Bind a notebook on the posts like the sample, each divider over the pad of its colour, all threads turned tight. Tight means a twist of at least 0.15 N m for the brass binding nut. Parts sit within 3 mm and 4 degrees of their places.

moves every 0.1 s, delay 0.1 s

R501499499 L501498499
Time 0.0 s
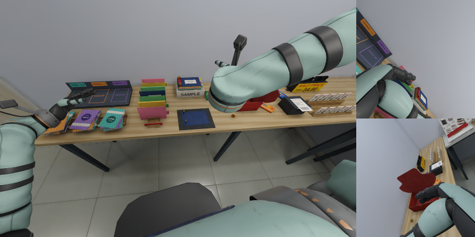C552 R546549342485518597594533508081t513490603i518589604m503590605e590499291 L423571329590483540532465412080t513510603i518411604m503411605e399609227

B501499496
B504496485
L501499500 B509491471
B513486457
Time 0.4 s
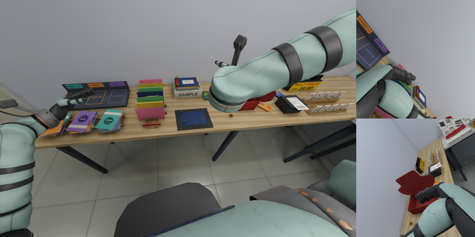C552 R547549343485517597594533508081t513490603i518589604m503590605e590499293 L424571330590482540532465412080t513510603i518411604m503411605e399609226

B516483446
B518480437
B520478432
B520478429
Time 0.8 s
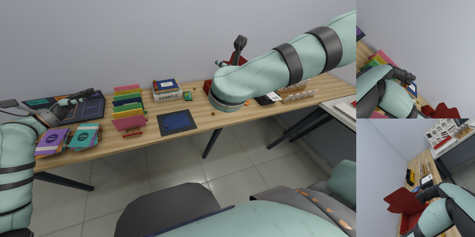C552 R547550342485518597594533508081t513490603i518589604m503590605e591499291 L424571329590483540532465412080t513510603i518411604m503411605e399609227

B520478430
B519479434
B517481441
B514485450
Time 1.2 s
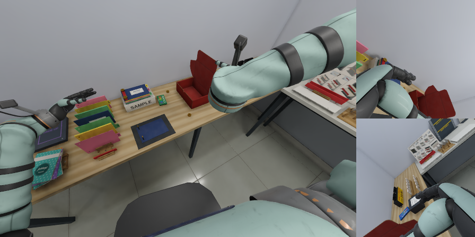C552 R547550342485518597594533508081t513490603i518589604m503590605e590499290 L424571329590483540532465412080t513510603i518411604m503411605e398609227

B511489463
R498497496 B507493476
hold
hold
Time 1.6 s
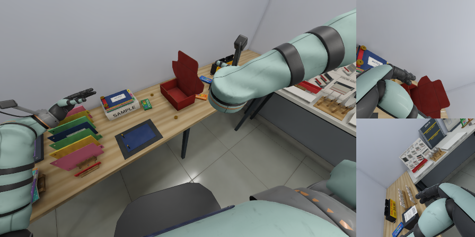C552 R546550341485518597594533508081t513490603i518589604m503590605e590499290 L423571329590483540532465412080t513510603i518411604m503411605e398609226

hold
hold
hold
hold
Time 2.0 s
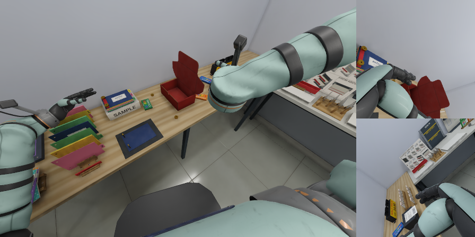C552 R546549342485518597594533508081t513490603i518589604m503590605e591499291 L424571329590483540532465412080t513510603i518411604m503411605e399609228

hold
hold
hold
hold
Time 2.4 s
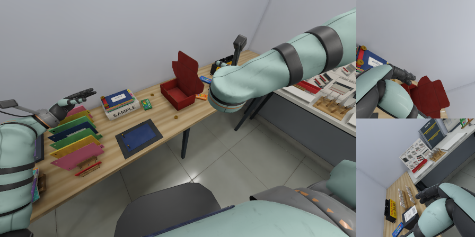C552 R546549342485518597594533508081t513490603i518589604m503590605e590499291 L423571329590483540532465412080t513510603i518411604m503411605e398609227

hold
R501505500e499505501 L501505500e486495495
R501514501e498512503 L501514500e473493489
R500521500e496517504 L499521500e471497489
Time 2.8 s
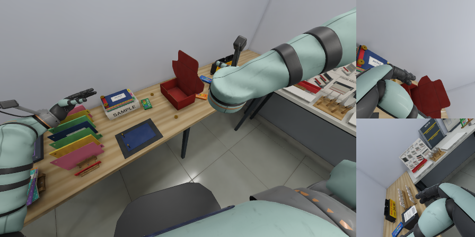C553 R547550341485518597594533508081t513490603i518589604m503590605e590498291 L424571328590483540532465412080t513510603i518411604m503411605e393604224

R499524500499500500500e495518504 L499524500e475500492
R500523499e495517503 L500523499499500500500e479502494
R501519498e497516501 L501519498e482502496
R502514498501500500500e499516500 L502513498501500500500e483501498
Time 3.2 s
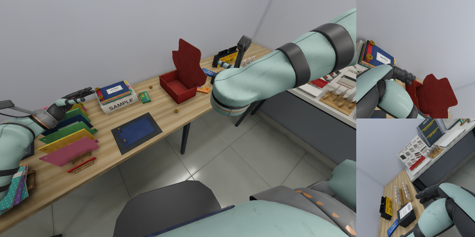C555 R548550337485519597594533508081t513490603i518589604m503590605e590495287 L425572324590483540532464413080t513510603i518411604m503411605e385594216

R502507497e506519501 L502506497e482496499
R501499497e509516504 L501499498e488492500
R501497498 Le496495501
L501497498
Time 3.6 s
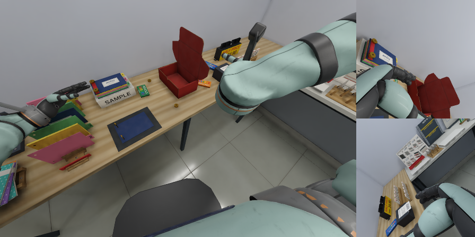C556 R549546334485518597594533508081t513490603i518589604m503590605e593496285 L426568321590483540532465412080t513510603i518411604m503411605e380586213

R501500499
hold
R501500500
R506499502499501500500
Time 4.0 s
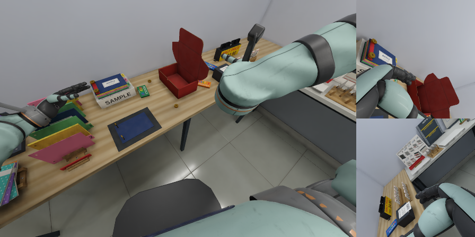C556 R549547334485518597594533508081t513490603i518589604m503590605e593496285 L426568321590483540532465412080t513510603i518411604m503411605e380587213

R514499505496502500500e512501493
R523501508492503501500e520502487
R531504510489503503500e529506482
R535510511485502507500e536513479
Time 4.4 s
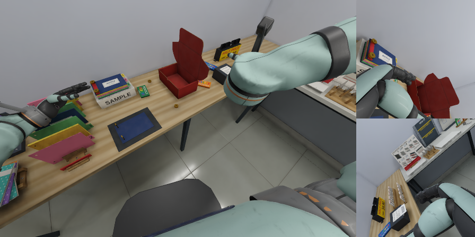C556 R560549338488532594593536500081t513490603i518589604m503590605e602498280 L426568321590483540532465412080t513510603i518411604m503411605e380587213

R533518512481499513500e541522478
R525527511480494520500e543532479
R511535509480489528500e542543484
R492538510481482533500
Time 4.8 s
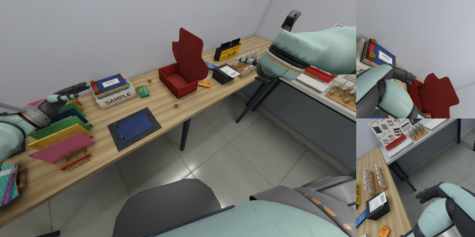C556 R567561343468550581579561494081t513490603i518589604m503590605e621512271 L426568321590483540532465412080t513510603i518411604m503411605e380587213

R475537512484471532500e529566502
R459534513490462530500e519577514
R439529513498457530500e503578528 Le500500501
R424521509506457530500e488570536
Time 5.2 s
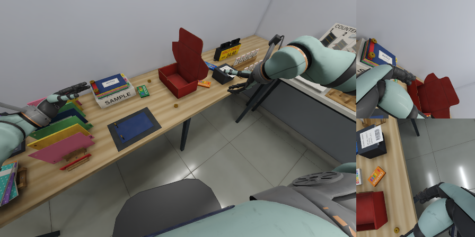C556 R546576347414532539540591514081t513490603i518589604m503590605e629543277 L426568321590483540532465412080t513510603i518411604m503411605e380587213

R413512503512459529500e474563542
R407504496516463527500e462553545
R409499488518469524500e454540544
R416497482518475519500e452528540
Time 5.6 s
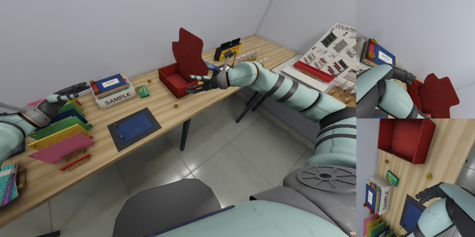C556 R501578342403487481479588544081t513490603i518589604m503590605e613566296 L426568321590483540532465412080t513510603i518411604m503411605e380586213

R425496479517480515500e452519535
R438497479515484512500e457511527
R453498481512489508500e465505519
R470499485508493504500e476502512
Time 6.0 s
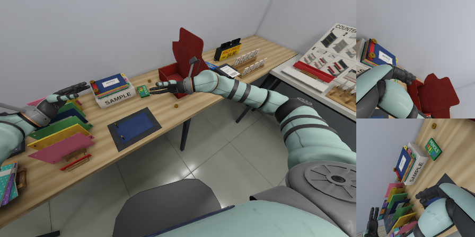C556 R478577334412478458457574552081t513490603i518589604m503590605e594572308 L426568321590483540532465412080t513510603i518411604m503411605e380587212

R486499491505497502500e487501506
R496499497502499501500e495501503
Re499501501
hold
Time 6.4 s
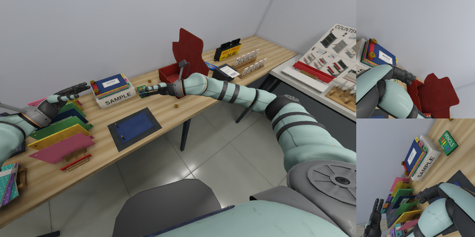C556 R474577332414478454454571553081t513490603i518589604m503590605e591572310 L426568321590483540532465412080t513510603i518411604m503411605e380587213

hold
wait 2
R502497498
hold
hold
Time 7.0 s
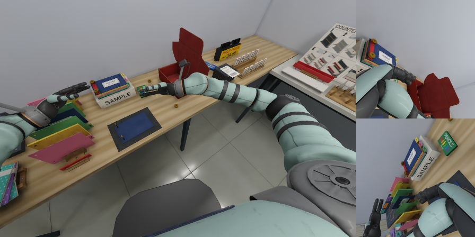C556 R474576332414478454454571553081t513490603i518589604m503590605e592572310 L426568321590483540532465412080t513510603i518411604m503411605e380587213

L500500500500500501500
R497497504499501502500t500505501i500495501m500495500 L494508502500500503500t500498501i500503501m500501500
R493496510497503504500 L486517505500501507500t500491503i500506502m500503501
R491496514497504505500t500504501i500495501m500495500 L478527509501501511500t500498501i500502501m500502500
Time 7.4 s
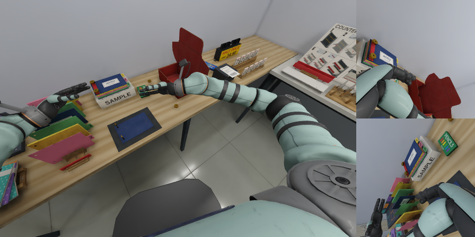C556 R473576333414476456453570553081t513492604i518586605m503587605e589573311 L424571322591486540533466412080t513509604i518412605m503411605e381589213

R489495516496504506500t500506500i500495500m500493500 L473534511501502513500t500495500i500505500m500507500
R487495519495504507500t500506500i500495500m500495500 L472537509501503515500t500492500i500509500m500511500
R485496521495505507500t500507500i500493500m500493500 L473537507501503517500t500489500m500511500
R484499520495505507500t500510500i500490500m500490500 L474535504501504517500m500511500
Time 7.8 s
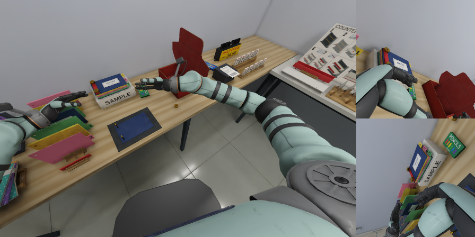C556 R467574342414465463449570551069t513499604i518580605m503580605e581579311 L412588326593504536536474410068t513501606i518422607m503420606e386594217

R483503518495504507500t500506500i500497500m500498500 L476532502501505518500t500495499i500506499m500512500
R483508515495503507500t501519499i500489500m500494499 L477526501501505518500t500492499i500509499m500512499
R484512512496503506500t500503500i500498500m500497500 L477520500500504518500t500489500i500510500m500512500
R491518501499500502500t500505500i500493500m500490500 L476513499499502519500t500490500i500511500
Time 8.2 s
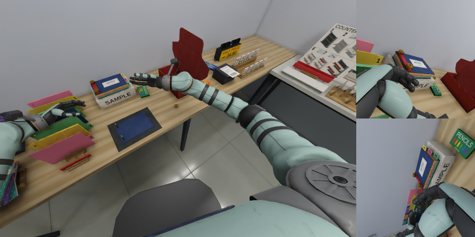C556 R459576350417454470445568548048t513512604i518570606m504574605e569588309 L400602327591529529534485407047t513492605i518431605m504434605e386594221

R498521489503497497500t499504500i500491500m500488501 L474508499497501519500t500489500i500512500m500506500
R502522484504496494500t500509500i500488500m500488500 L472501500496498518500t500490500i500511500m500505500
R505521485505496494500t500506499i500496499m500499499 L470496500496496518500t499501500i500506500m500506500
R506520487506496493500t501520495i500488497m500494498 L466491501495494517500t496494498i500504499m500503499
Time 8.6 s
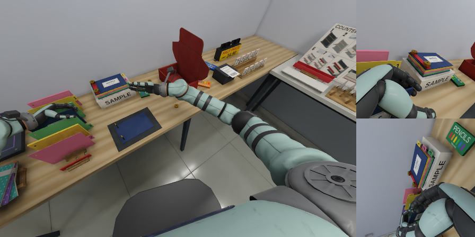C556 R458588345416460464446568549029t513518604i518560606m504561605e569591307 L386606327578557527539491408035t518491606i518444606m504443605e381587223

R507519489506496492500t500501500i500498500m500497500 L462486502496491516500t497477495i500510497m500505498
R507516490505496492500t500504499i500495499m500497500 L462482501496490515500t500460489i499518493m500509496
R507512490504497493500t501514496i499488497m500493499 L466480499497489514500t503460483i499523489m500513495
R508509491504498494500t500499500i500499500m500499500 L474481498498491512500t503473487i499517492m500511496
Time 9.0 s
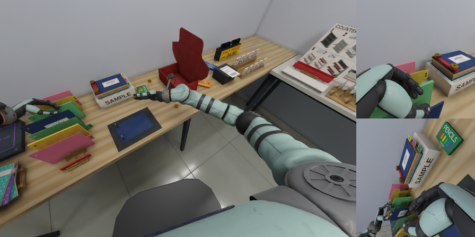C556 R461595341414471457451570552020t513525603i518555604m504558605e574589307 L371601327561573532551495414000t515466600i517457601m504450603e376576222

R508508493504498495500t501509498i500495499m500496499 L482484498498493509500t501486494i500509496m500505499
R505504496t499489503i501509502m500502501 L490490499499496505500t499516507i501489504m500490505
Lt499517506
Li500490503
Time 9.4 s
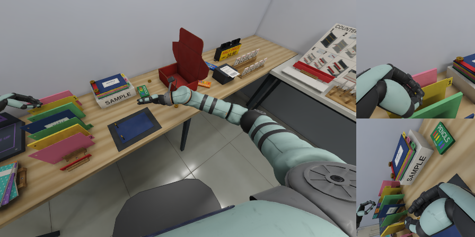C556 R463599339414478454454571554013t513528603i518553604m504556604e576588308 L363596327549580535559499419000t513465601i518452604m503452603e374572222

Ri500503501
hold
hold
L503497498
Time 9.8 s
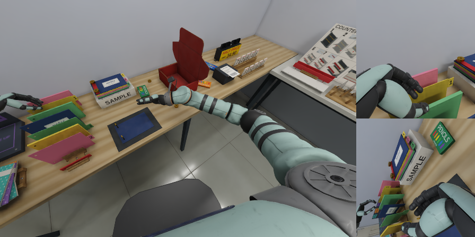C556 R463599338414478454454571554023t512522604i518558605m504557605e576588307 L363597327549580535559499419018t512476604i518445606m503446605e375572222

L503497498t500499501i500501500
L502497499
hold
L502498499
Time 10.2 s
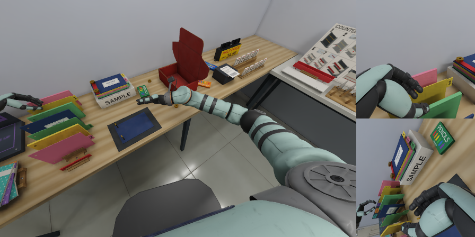C556 R463599339414478454454571554023t512522604i518558605m504557605e576588307 L364596327549580535559499419017t512476605i518446606m503446605e374572221

hold
hold
L501498499
hold
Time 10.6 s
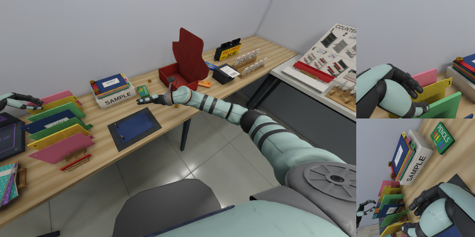C556 R463599339414478454454571553023t512522604i518558605m504557605e576588307 L364596327549580535559499419017t512475605i518446606m503446605e374572221

hold
L501502499
L499508498500500501500
L498512498
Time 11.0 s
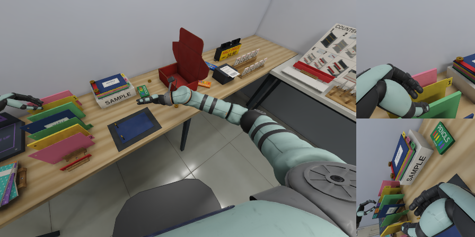C556 R463599339414478454454571554023t512522604i518558605m504557605e576588307 L364598327549580535559499419017t512475605i518446606m503446605e375573221

L499513498
L500514498
L500514499
L501514499500500501500
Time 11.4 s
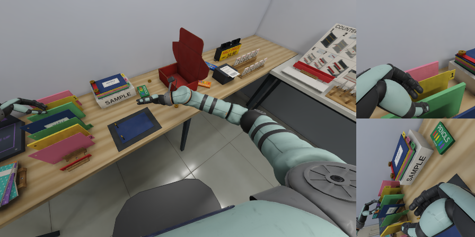C556 R463599339414478454454571554023t512522604i518558605m504557605e576588307 L363604326549580535559499419017t512475605i518446606m503446605e376576221

L502515499
L501510499
L501503499
hold
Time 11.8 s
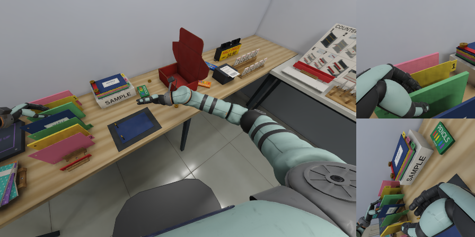C556 R463599339414478454454571553023t512522604i518558605m504557605e576588307 L363610326548580535558500419017t512475605i518446606m503446605e377579221

Lt500498500i500502500m500501500
Lt500494500i500507500m500505500
hold
Lt500494500i500507500m500506500
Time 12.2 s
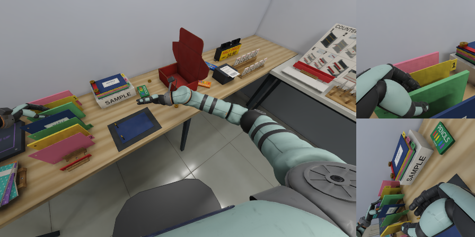C556 R463599339414478454454571554023t512522604i518558605m504557605e576588307 L363610326548580535559500419011t512473605i518449606m503448606e377579221

Lt500494500i500507500m500506500
Lm500506500
Lt500497499i499503499m500502499
Lt501491496i499507497m500502498
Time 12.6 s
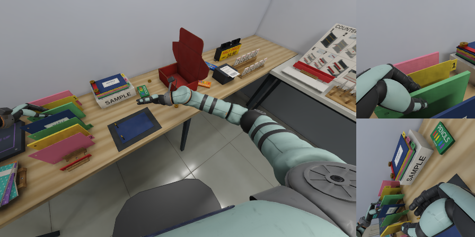C556 R463599339414478454454571554023t512522604i518558605m504557605e576588307 L363610326548580535559500419004t512470606i519454607m503453606e377579221

Lt502484494i499510496m500503497
Lt502481493i499512495m500505498
Lm500505498
Li498512495
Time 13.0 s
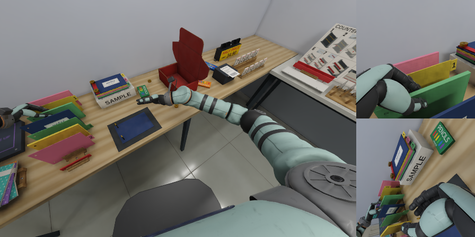C556 R463599339414478454454571554023t512522604i518558605m504557605e576588307 L363610326548580535559500419002t512468605i518454606m503453605e377579221

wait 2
R500497497 L501492499
R499496495 L501485499
L501474499
L501463499
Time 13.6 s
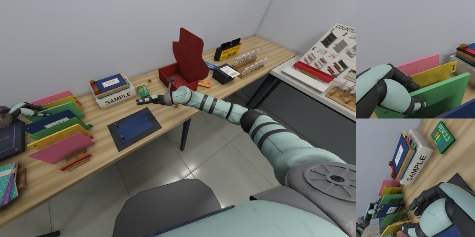C556 R463598338414478454454571554023t512522604i518558605m504557605e576588308 L363606326548580535559500419002t512468605i518454606m503453605e376576221

R501498499 L502454499
L502448499
L503447499
L507449499499500498500e496479508
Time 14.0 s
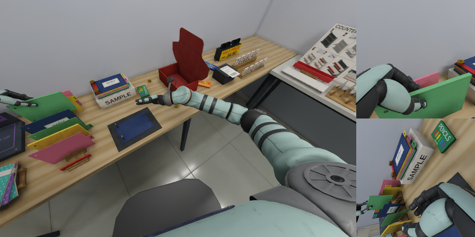C556 R462598338414478454454571553023t512522604i518558605m504557605e576588308 L363587326548581535559500419002t512468605i518454606m503453605e373565221

L522466499494500495500
L539485499489499492500
L548497499487498490500
L551505499486498488500
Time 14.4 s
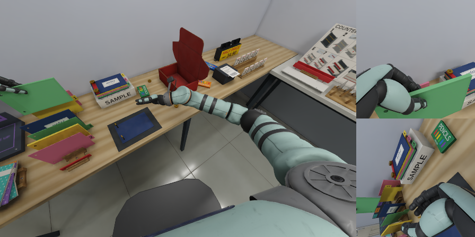C556 R462598338414478454454571553023t512522604i518558605m504557605e576588308 L378575326557579525559482421002t512468605i518454606m503453605e372557225

L551507499485498488500
L551508499485498488500
L551508499485499488500
L551508499486499489500
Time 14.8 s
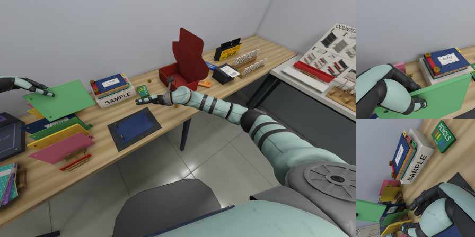C556 R462598337414478454454571553023t512522604i518558605m504557605e576588308 L398579326568572512557458429002t512468605i518454606m503453605e373556232

L551508499486498489500
L550508499486498489500
L541506499488499491500
L530503498491499493500
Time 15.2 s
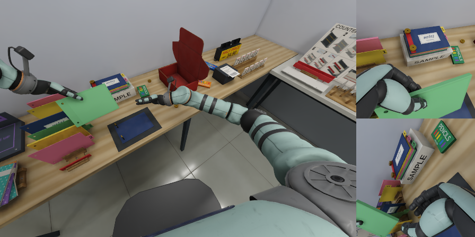C556 R462598337414478454454571553023t512522604i518558605m504557605e576588308 L419583325579561499550435442002t512468605i518454606m503453605e376557242

L516501498
hold
L501498499500500499500
hold
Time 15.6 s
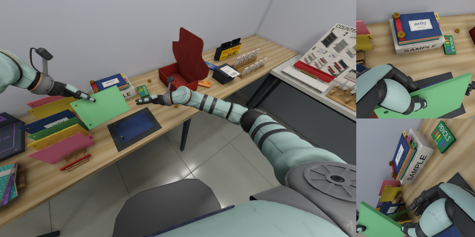C556 R462598337414478454454571553023t512522604i518558605m504557605e576588307 L425584325582557496547430446002t512468605i518454606m503453606e377557244

hold
hold
hold
L500499499
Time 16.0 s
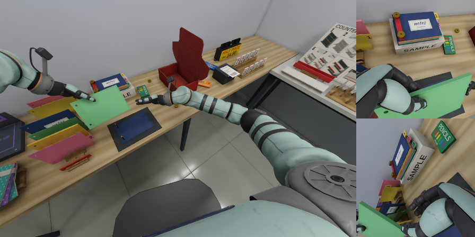C556 R462598337414478454454571553023t512522604i518558605m504557605e576588307 L425584325582557496546429447002t512468605i518454606m503453606e377557244

hold
hold
L500498499
hold
hold
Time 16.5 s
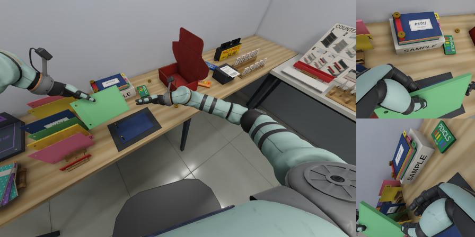C556 R462598337414478454454571553023t512522604i518558605m504557605e576588307 L425584325582557496546429447002t512468605i518454606m503453606e377557244

R488495491502503501500
R475493484504505502500
R477493485503503501500
R483493489
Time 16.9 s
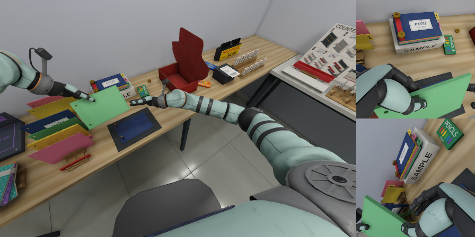C556 R455596333412478457455568558023t512522604i518558605m504557605e572586309 L425584325582557496546429447002t512468605i518454606m503453606e377557244

R486494491 Lm501506497
R488495492
R493496495
hold
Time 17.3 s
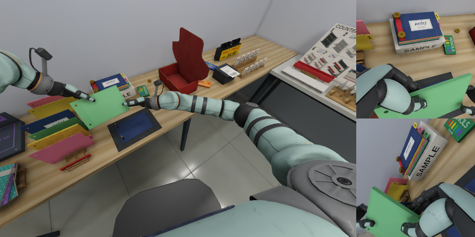C556 R449595330412478457455568558023t512522604i518558605m504557605e568583312 L425584325582557496546429447002t512468605i518455606m504453605e377557244

hold
Rt500503500i500497500m500498500
Rt500505500i500494500m500496500
Rm500496500
Rt500504500i500494500m500495500
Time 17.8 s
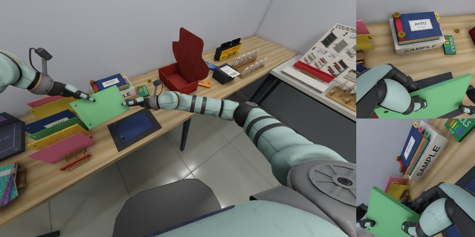C556 R449595330412478457455568558016t513525604i518553606m504554605e568583312 L425584325582557496546429447002t512468605i518455606m504453605e377557244

Rt500504500i500494500m500495500
Ri500494500m500495500
Rt500504500i500494499m500495500
Rt500504500i500494499m500495500
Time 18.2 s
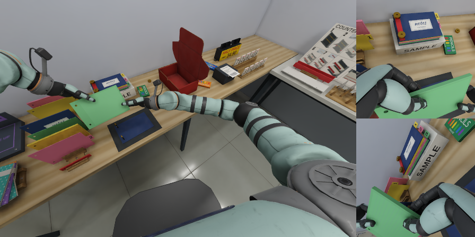C556 R449595330412478457455568558006t513529604i518546606m504548605e568583312 L425584325582557496546429447002t512468605i518455606m504453605e377557244

Rt500501500i500497500m500495500
Rt500499500i500499500m500495500
Rt501506498i499496498m500499499
Rt501514496i499493497m500499498
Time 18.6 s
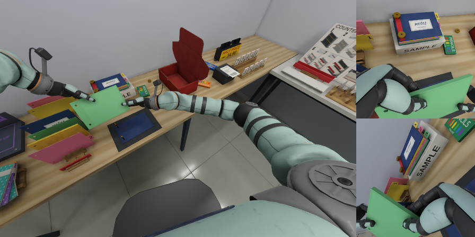C556 R449595330412478457455568558005t513528605i518545606m504545606e568583312 L425584325582557496546429447002t512468605i518455606m504453605e377557244

Rt502519493i499491495m500498497
Rt502517494i499491496m500496498
Ri499489496m500495498
hold
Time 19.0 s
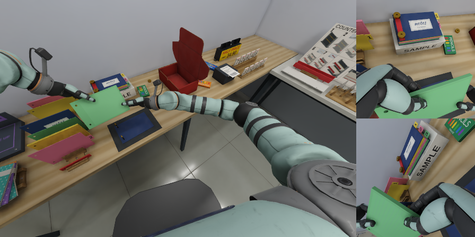C556 R449595330412478457455568558002t513531604i517546605m503546605e568583312 L425584325582557496546429447002t512468605i518455606m504453605e377557244

hold
Lt503487496i499509497m500504498
Lt501496499i500503499m500502499
Lt500501500i500499500m500499500
Lt500501500i500499500m500499500
L496495499t500501500i500498500m500498500
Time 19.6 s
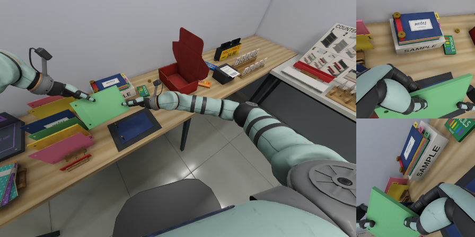C556 R449595330412478457455568558002t513531604i517545606m503546605e568583312 L425584325582557496546429447005t512470605i518453606m503452606e377557244

L491491499t500502500i500498500m500497500
L485489498t500505499i500493499m500494499e499498498
R501499499t501515495i500489495 L482490495t500507499i499492499m500493499e498498495
R505502499497500498500 L486500486t501505499m500495500e495500486
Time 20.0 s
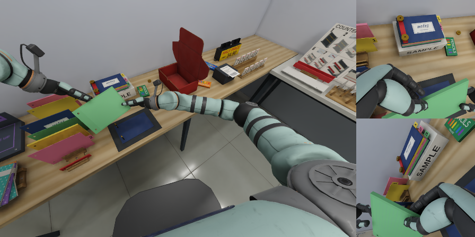C556 R449595330412479457455568558002t513530604i517545606m503546605e568584311 L418580324582556496546429447014t512474605i518448606m503447605e376555242

R511506500493500496500 L492512478500499501500t501503500
R517510502489500493500 L496517474500498501500i500499500
R521514503486500491500t502517493i498492496 L497517474
R523515503485500491500 L498514479m500501500
